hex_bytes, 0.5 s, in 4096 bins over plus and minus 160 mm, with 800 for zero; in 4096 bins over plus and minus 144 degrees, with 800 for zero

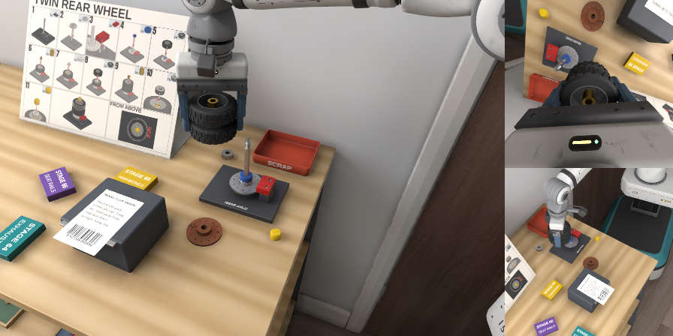R -55 341 539, -1 100 0, -99 -1 -10, 83. Camera 492, 3 63 77, 100 -4 0

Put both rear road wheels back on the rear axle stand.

8856F97358017FE6DC56D
